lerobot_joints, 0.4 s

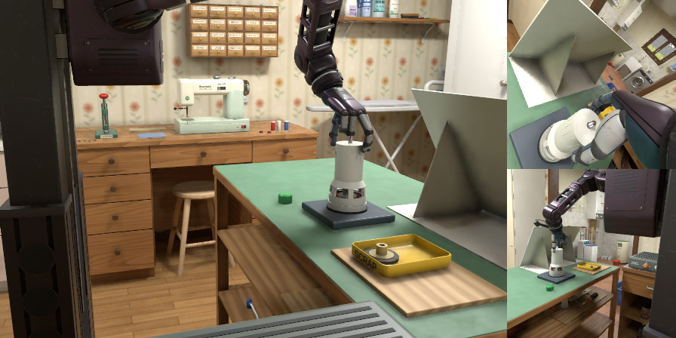R joints 108 7 -134 99 82 -78 151, 496 -68 157, 0 0 -100, 49 -87 0, 66, tips 12 0 104, 20 79 105, 6 79 105, -9 33 55, -18 33 49. Torso joints 771. Base. Camera 93 -977 334, 21 95 -23, 98 -21 0
{"j1.pos": 107.7, "j2.pos": 6.6, "j3.pos": -134.3, "j4.pos": 98.9, "j5.pos": 82.1, "j6.pos": -78.2, "j7.pos": 150.8, "grip.pos": 82, "thumb_x.pos": 11.7, "thumb_y.pos": 0.0, "thumb_z.pos": 104.2, "index_x.pos": 19.7, "index_y.pos": 78.6, "index_z.pos": 105.5, "middle_x.pos": 5.7, "middle_y.pos": 79.2, "middle_z.pos": 105.4, "ring_x.pos": -8.6, "ring_y.pos": 33.3, "ring_z.pos": 55.0, "little_x.pos": -17.7, "little_y.pos": 32.6, "little_z.pos": 49.5, "t1.pos": 771.1, "forward.pos": 0.0, "left.pos": 0.0, "turn_left.pos": 0.0}

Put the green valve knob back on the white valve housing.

{"j1.pos": 117.2, "j2.pos": 6.8, "j3.pos": -134.6, "j4.pos": 107.5, "j5.pos": 82.1, "j6.pos": -73.9, "j7.pos": 144.2, "grip.pos": 83, "thumb_x.pos": 12.6, "thumb_y.pos": -0.1, "thumb_z.pos": 104.3, "index_x.pos": 19.6, "index_y.pos": 78.4, "index_z.pos": 105.5, "middle_x.pos": 5.6, "middle_y.pos": 79.0, "middle_z.pos": 105.4, "ring_x.pos": -8.6, "ring_y.pos": 33.6, "ring_z.pos": 54.6, "little_x.pos": -17.4, "little_y.pos": 32.7, "little_z.pos": 48.9, "t1.pos": 771.7, "forward.pos": -0.1, "left.pos": 0.1, "turn_left.pos": 0.0}
